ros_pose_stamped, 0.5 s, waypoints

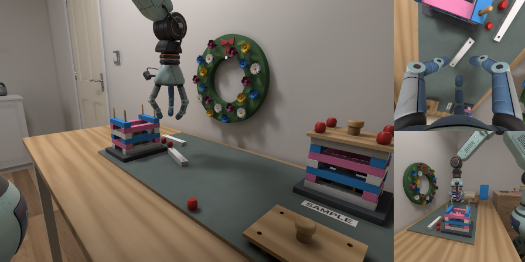R 458 27 160, -1 3 -100, 98 -21 -2, 47, tips 0 -32 147, 27 16 146, -27 15 146. Base. Camera 53 -525 283, 67 70 -25, 73 -69 1
pose: {position: {x: 0.4582, y: 0.0271, z: 0.1600}, orientation: {x: -0.778, y: -0.628, z: -0.004, w: 0.013}}
gripper: {position: 0.0468}
thumb: {thumb_x: 0.0000, thumb_y: -0.0315, thumb_z: 0.1465}
index: {index_x: 0.0269, index_y: 0.0157, index_z: 0.1464}
middle: {middle_x: -0.0275, middle_y: 0.0154, middle_z: 0.1464}
base: {forward: 0.0000, left: 0.0000, turn_left: 0.000}

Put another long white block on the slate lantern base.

pose: {position: {x: 0.4803, y: 0.0006, z: 0.0633}, orientation: {x: -0.809, y: -0.587, z: -0.002, w: -0.001}}
gripper: {position: 0.0466}
thumb: {thumb_x: 0.0000, thumb_y: -0.0312, thumb_z: 0.1466}
index: {index_x: 0.0271, index_y: 0.0153, index_z: 0.1467}
middle: {middle_x: -0.0274, middle_y: 0.0156, middle_z: 0.1465}
base: {forward: -0.0001, left: -0.0002, turn_left: 0.000}
